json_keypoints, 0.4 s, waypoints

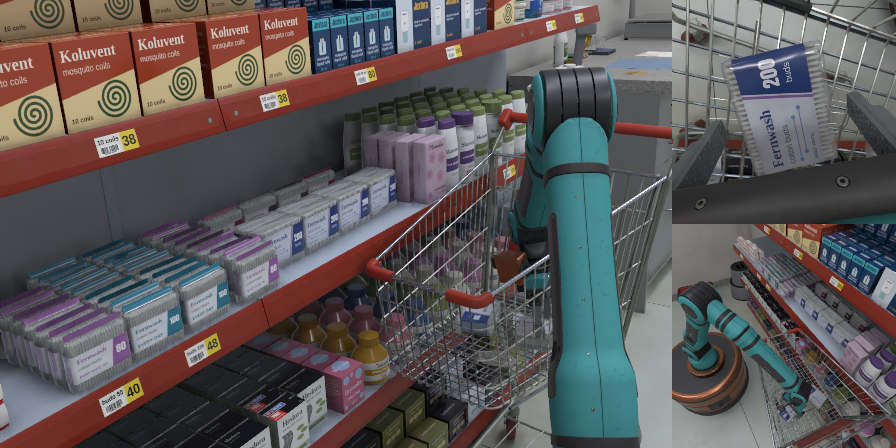R 740 -205 591, -17 -10 -98, -86 49 10, 110. Camera -689 404 1379, 94 -10 -33, -13 -99 -7
{"arm": {"points": [760.8, -193.7, 708.5, 796.3, -237.2, 584.1, 683.9, -173.4, 597.6]}}

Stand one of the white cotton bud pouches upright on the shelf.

{"arm": {"points": [759.0, -194.1, 693.0, 794.4, -237.6, 568.6, 682.0, -173.8, 582.2]}}
